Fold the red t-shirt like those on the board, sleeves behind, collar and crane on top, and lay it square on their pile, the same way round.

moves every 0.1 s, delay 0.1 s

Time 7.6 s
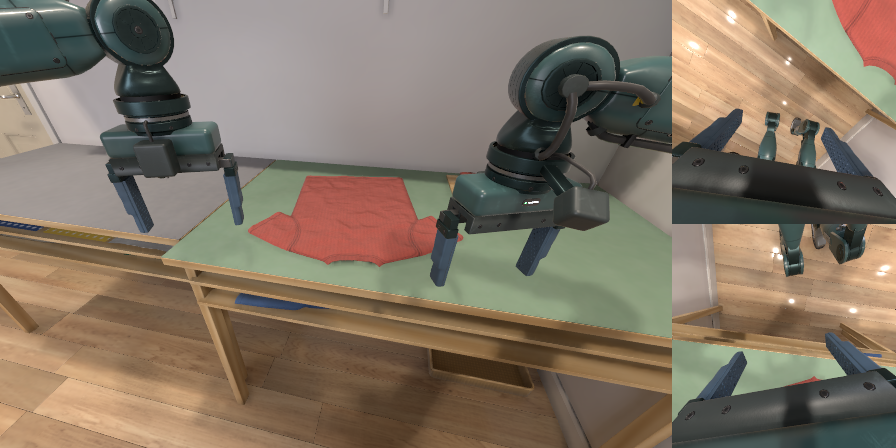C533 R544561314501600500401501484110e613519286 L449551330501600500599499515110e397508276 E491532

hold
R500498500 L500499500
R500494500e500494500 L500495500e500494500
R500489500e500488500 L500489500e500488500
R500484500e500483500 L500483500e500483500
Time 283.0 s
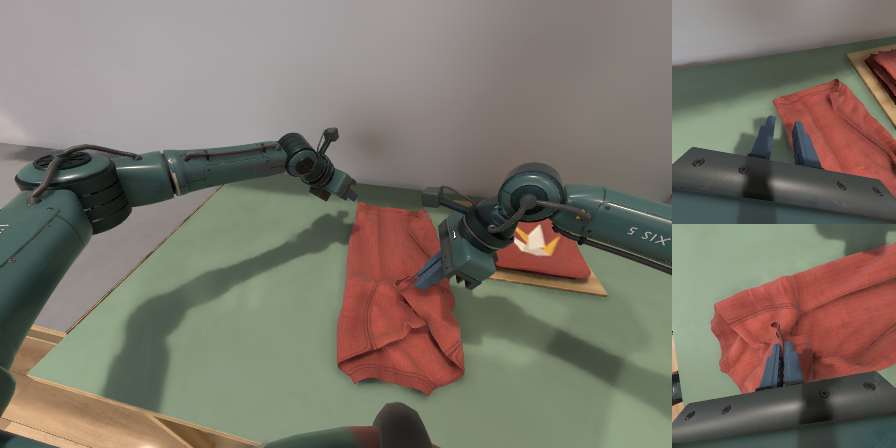C539 R531595325460591508520500598004e612548275 L506594393547572551573500432025e421545319 E511539

R484509504500500498500
R485509503500500498500
R486509503500500498500
R487509503
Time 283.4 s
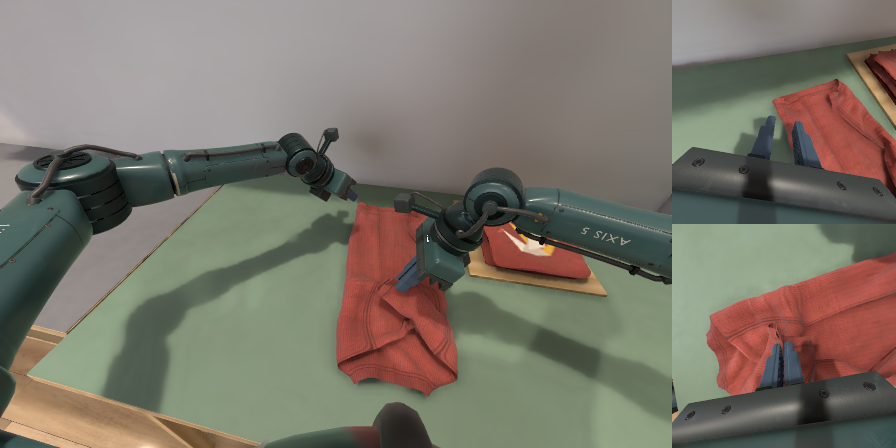C539 R524599326463592508520499598004e607549280 L506594393547572551573500432025e421545319 E511539

R489509502500500499500
R491509502499500498500
R492509502499500498500
R494508502
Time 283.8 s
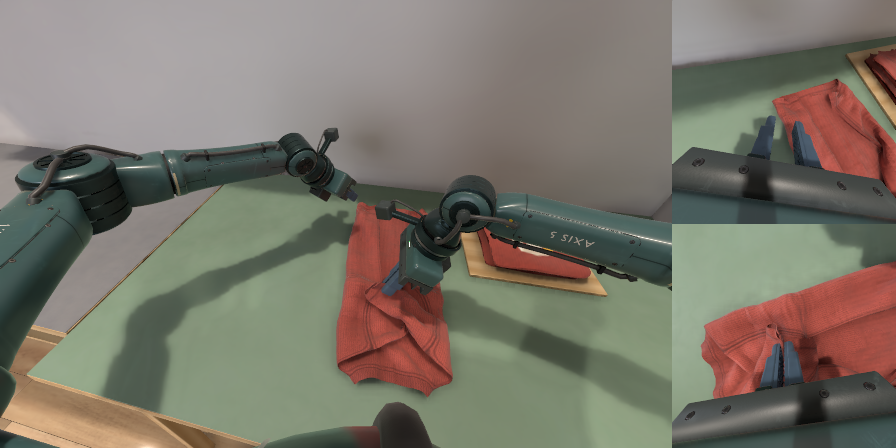C539 R519603328465593507520500598004e603550283 L506594393547572551573500432025e421545319 E511539

R495507501500500499500
R496505501
R498503501500500499500
hold
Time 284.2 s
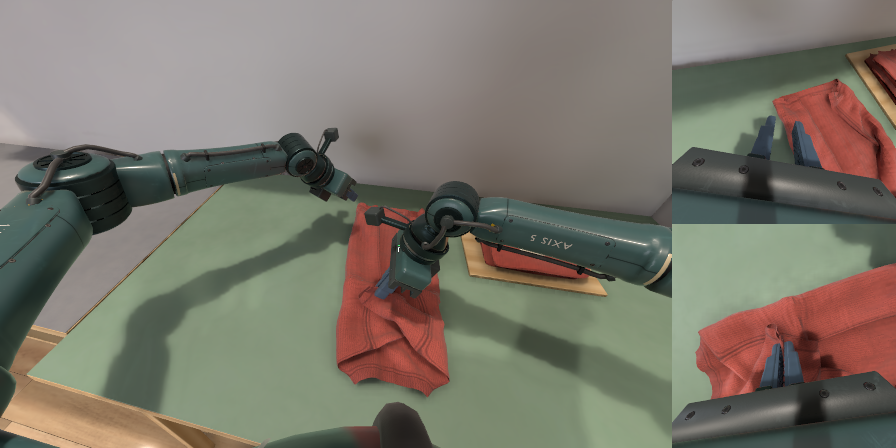C539 R517606328466594507520499598004e601551285 L506594393547572551573500432025e421545319 E511539

R500500500
hold
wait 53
R499503500
R498506500
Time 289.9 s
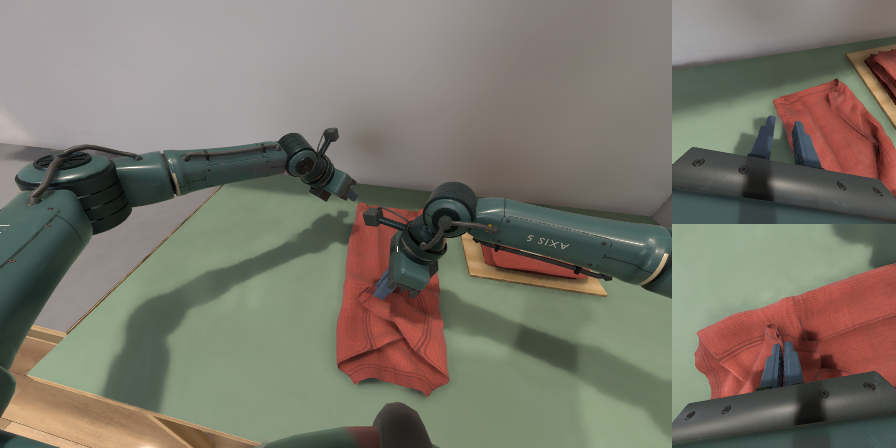C539 R517607328467594507520499598004e600552285 L506594393547572551573500432025e421545319 E511539

R498508500
R498507501
R499505501
R499502500
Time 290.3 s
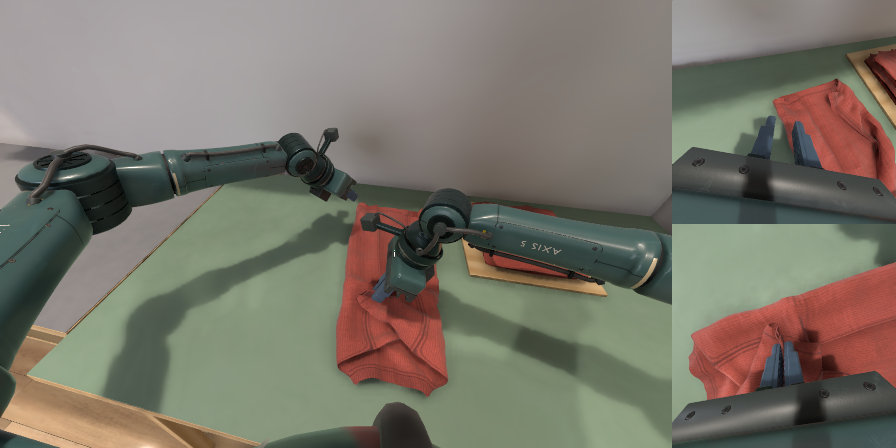C539 R517609328467594507520499598004e600553285 L506594393547572551573500432025e421545319 E511539

hold
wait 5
R500500500500500500531
hold
hold
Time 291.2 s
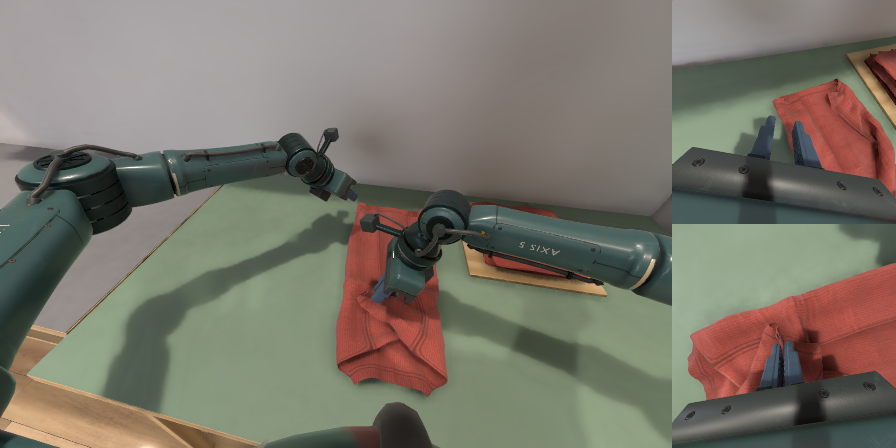C539 R516609328467594507520499598009e600553285 L506594393547572551573500432025e421545319 E511539

hold
hold
hold
hold
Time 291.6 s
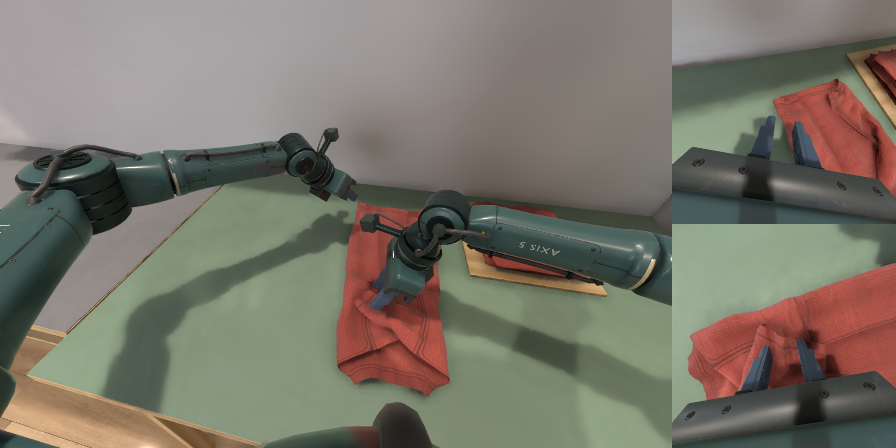C539 R516609328467594507520499598035e600553285 L506594393547572551573500432025e421545319 E511539

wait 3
R501497500
R501493500
R501491501
R502491501
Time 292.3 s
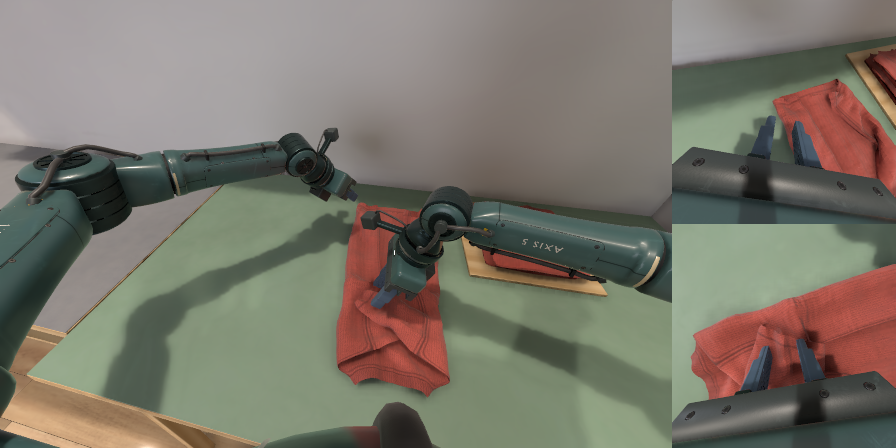C539 R517607328466594507520499598035e600552285 L506594393547572551573500432025e421545319 E511539

R503491501501503501500
R503490502501506502500
R504489503502507503500
R505489503502507503500
